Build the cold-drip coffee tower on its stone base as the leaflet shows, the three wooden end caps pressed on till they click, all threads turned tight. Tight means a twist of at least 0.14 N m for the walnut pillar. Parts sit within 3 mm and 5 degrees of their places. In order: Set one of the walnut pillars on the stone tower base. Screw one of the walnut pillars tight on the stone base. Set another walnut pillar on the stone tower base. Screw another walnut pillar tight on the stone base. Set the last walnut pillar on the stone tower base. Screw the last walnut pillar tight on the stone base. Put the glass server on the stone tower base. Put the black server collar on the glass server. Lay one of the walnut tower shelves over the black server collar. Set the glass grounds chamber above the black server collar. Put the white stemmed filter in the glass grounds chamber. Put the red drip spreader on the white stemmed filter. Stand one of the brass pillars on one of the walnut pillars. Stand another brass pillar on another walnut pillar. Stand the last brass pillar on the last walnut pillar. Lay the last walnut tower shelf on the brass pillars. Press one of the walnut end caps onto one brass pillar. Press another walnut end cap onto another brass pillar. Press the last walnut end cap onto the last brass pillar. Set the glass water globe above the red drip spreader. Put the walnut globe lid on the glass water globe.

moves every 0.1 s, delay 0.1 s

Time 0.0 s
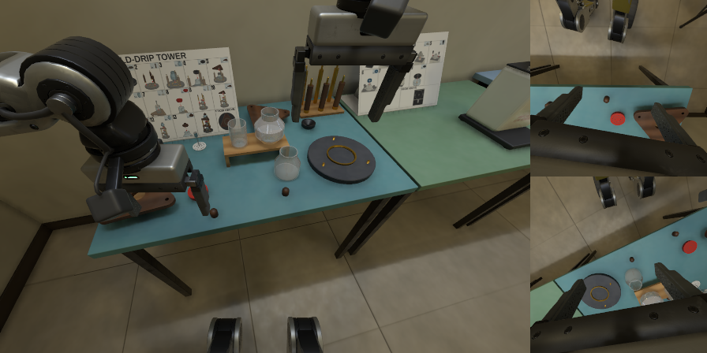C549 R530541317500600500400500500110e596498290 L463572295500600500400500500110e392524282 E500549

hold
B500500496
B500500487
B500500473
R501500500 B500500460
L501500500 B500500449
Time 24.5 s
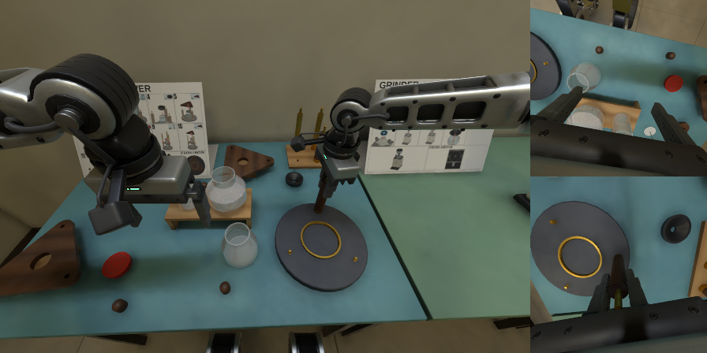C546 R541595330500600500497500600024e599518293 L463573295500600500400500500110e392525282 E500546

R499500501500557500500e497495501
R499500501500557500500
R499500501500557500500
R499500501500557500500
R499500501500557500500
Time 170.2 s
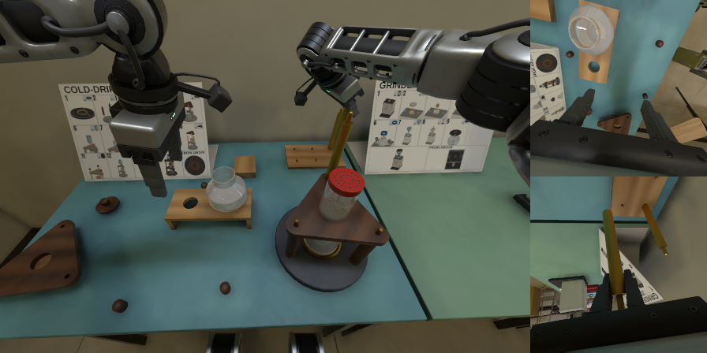C546 R564563371565574517475500597018e572518304 L462559309483598500500500400074e403507288 E500546

R502483446499545500500e490472496
R499485449500542500500e491464492
R497485448500542500500e493461489
R495484444499545500500e499461485
R493484442499548501500e511465483
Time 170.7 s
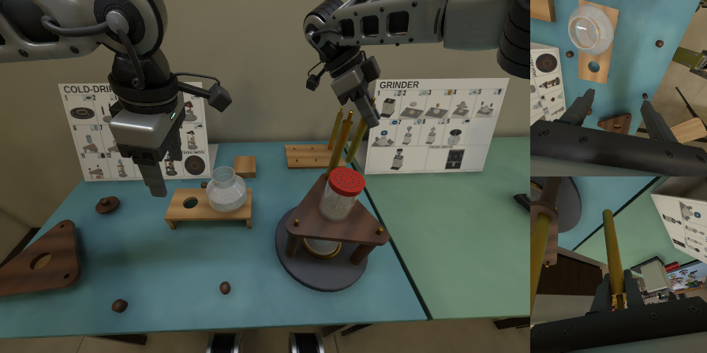C546 R564554343557574466552499585018e568503301 L462559309483598500500500400074e403507288 E500546

R491485442500549501500e527472481
R489486443500548501500e541478477
R488486444499548501500e555487472
R488486446499548501500e565496466
R488487447499548501500e572508459
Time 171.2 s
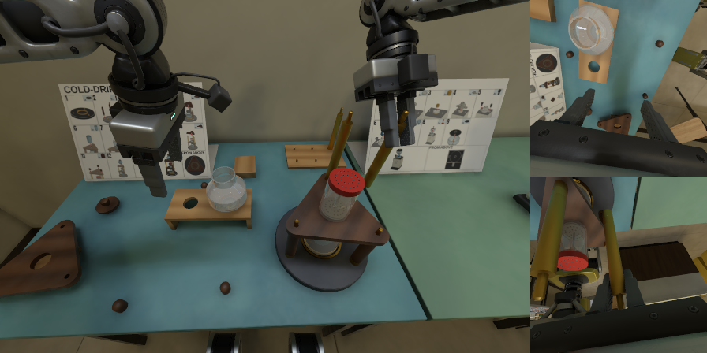C546 R559547312509575434599500514018e585489289 L462559309483598500500500400074e403507288 E500546

R488490452499545501500e569520455
R490493459499539501500e559527455
R493500472499528500500e540525466
R496508486500515500500e522520483
R497509495e510514495
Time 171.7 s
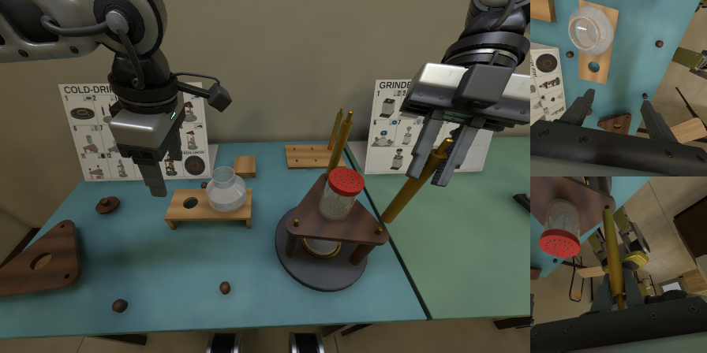C546 R554545291467575443586500449018e616498268 L462558309483598500500500400074e402507288 E500546

R499505499
R500501500500501501500
hold
R500499500500500500500
R499501500
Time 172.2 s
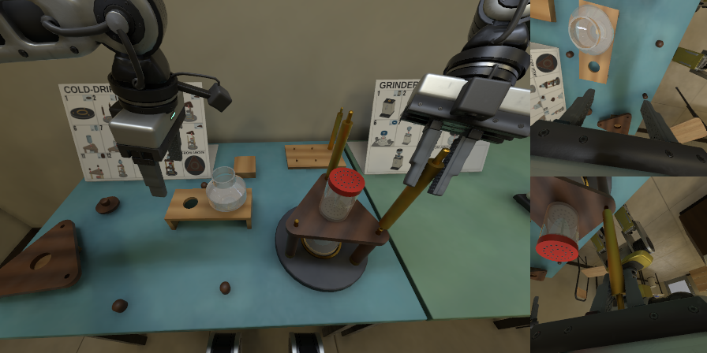C546 R554547291464574444585500447018e619502266 L462559309483598500500500400074e402507288 E500546

R499503500
R500506500
R500508500
R500511500
R500514500
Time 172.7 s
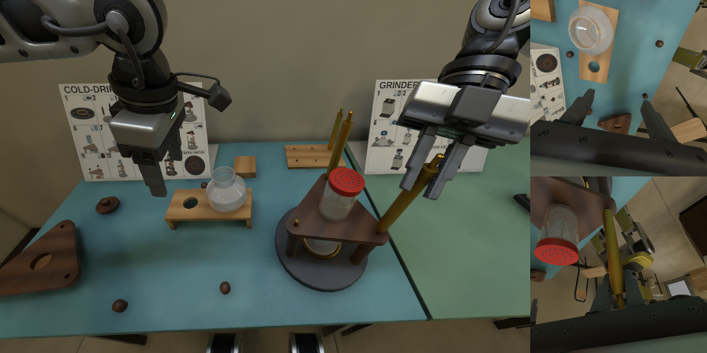C546 R553549291465575443585500447018e619502267 L462559309483598500500500400074e403507288 E500546

R500516500
R500514499
hold
R500509499500500500500
hold
R501504499
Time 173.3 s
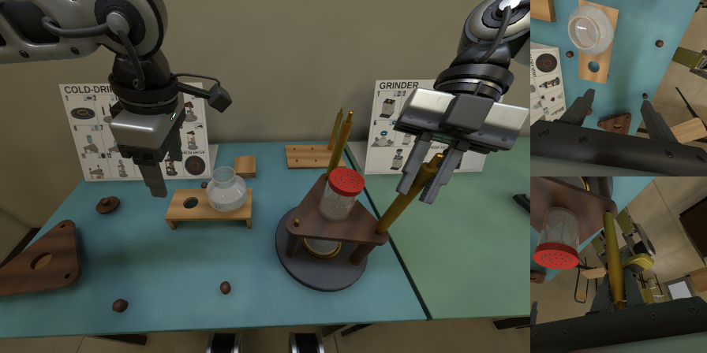C546 R553551291465575444585500447018e619503267 L462559309483598500500500400074e403507288 E500546

R500496499
R500489499
R500484500
R500487500
hold
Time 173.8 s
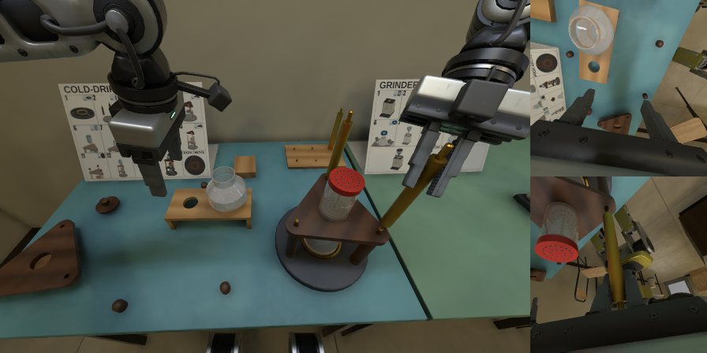C546 R553547290465575444585500447018e619502266 L462558309483598500500500400074e403507288 E500546

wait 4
R499500500
hold
hold
hold
R500502500
